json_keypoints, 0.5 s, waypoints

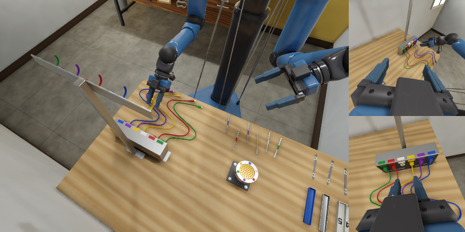R 565 -147 173, 70 6 -71, 9 -100 0, 36. L 439 237 395, 55 -66 -50, -77 -64 0, 94. Base. Camera 858 198 831, -39 -30 -87, -57 82 -3
{"right": {"points": [481.0, -154.6, 257.9, 562.9, -119.2, 172.8, 567.9, -174.9, 172.9]}, "left": {"points": [372.3, 316.8, 455.1, 395.1, 200.5, 395.0, 482.6, 273.5, 394.8]}, "base": [0.0, 0.0, 0.000]}

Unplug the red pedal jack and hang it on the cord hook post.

{"right": {"points": [540.8, -88.0, 155.8, 622.4, -51.9, 70.7, 627.8, -107.6, 70.8]}, "left": {"points": [372.6, 316.8, 454.9, 395.4, 200.6, 394.8, 482.8, 273.7, 394.5]}, "base": [0.1, 0.0, 0.000]}
